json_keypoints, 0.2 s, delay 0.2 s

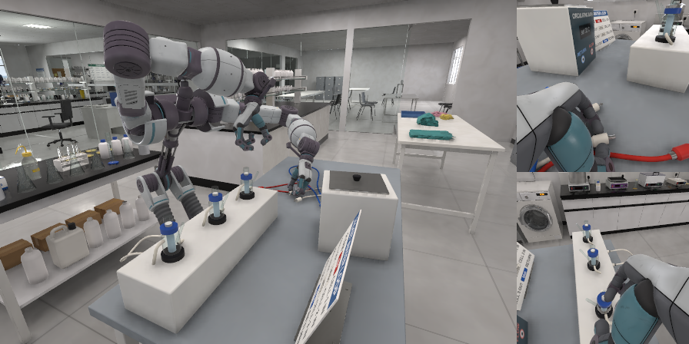R 650 -71 1123, 48 6 -88, -24 -95 -19, 19, tips 25 31 133, 26 86 135, 9 55 92. L 629 181 856, -28 -41 -87, -82 57 -1, 7, tips 25 -38 134, 26 -76 135, 9 -54 92. Base. Camera 1250 -766 1360, -62 71 -33, 76 65 -2
{"right": {"points": [592.5, -77.8, 1228.7, 654.5, -52.5, 1127.3, 645.1, -89.7, 1119.7], "thumb": [24.7, 30.6, 133.0], "index": [25.7, 85.6, 134.8], "middle": [8.6, 54.6, 92.5]}, "left": {"points": [662.2, 230.9, 959.8, 617.9, 189.1, 855.6, 640.3, 173.7, 855.8], "thumb": [24.5, -37.5, 133.6], "index": [26.4, -76.4, 135.5], "middle": [8.6, -53.9, 92.4]}, "base": [0.0, 0.0, 0.000]}

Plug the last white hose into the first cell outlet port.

{"right": {"points": [593.1, -77.8, 1228.7, 655.2, -52.5, 1127.3, 645.7, -89.7, 1119.8], "thumb": [24.8, 30.5, 133.0], "index": [25.6, 85.5, 134.8], "middle": [8.7, 54.9, 92.2]}, "left": {"points": [663.4, 232.0, 958.7, 618.8, 190.2, 854.5, 641.2, 174.6, 854.7], "thumb": [24.5, -34.3, 133.8], "index": [27.0, -68.2, 135.6], "middle": [8.6, -53.9, 92.5]}, "base": [0.0, -0.2, 0.000]}
